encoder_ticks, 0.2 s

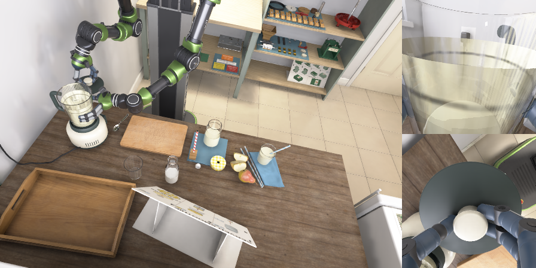R joints 10 -21 138 -13 -78 -162, 365 -296 180, 0 0 -100, -87 50 0, 22, tips 0 -21 144, 12 18 145, -12 20 145. L joints -34 14 65 97 -57 -13, 550 -250 189, 65 -76 0, -76 -65 0, 105, tips 0 61 145, 12 -63 146, -12 -61 146. Torso joints 666. Base. Camera 1220 289 1010, -63 0 -78, -15 98 12
2161,1809,3614,1900,1156,208,22,0,-21,144,12,18,145,-12,20,145,1662,2205,2790,3155,1405,1899,105,0,61,145,12,-63,146,-12,-61,146,666,0,0,2048

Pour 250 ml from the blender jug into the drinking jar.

2160,1809,3615,1900,1156,208,7,0,10,128,12,-7,133,-12,-7,133,1663,2205,2790,3154,1404,1900,102,0,62,145,12,-64,146,-12,-62,146,666,0,0,2048
